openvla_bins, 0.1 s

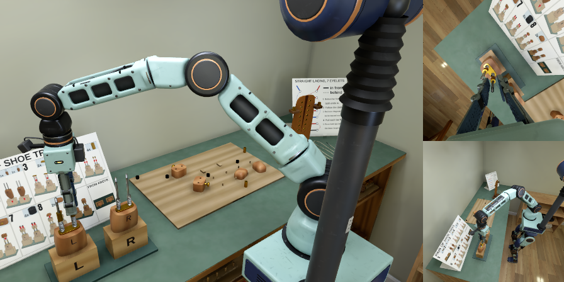R -362 162 891, -3 89 46, -27 -45 85, 23. Base. Camera 811, 3 -88 -47

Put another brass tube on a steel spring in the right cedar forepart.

128 115 122 128 128 128 43 128 128 128
